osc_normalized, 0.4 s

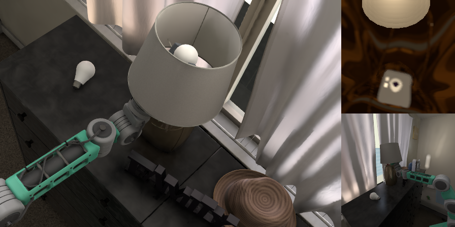R 478 -527 395, 33 -47 82, 90 41 -13, 58. Camera -160 -346 1271, 48 -15 -87, -2 -99 16

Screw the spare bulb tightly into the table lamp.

[-0.001, -0.004, -0.001, -0.002, 0.008, 0.080, -0.20]
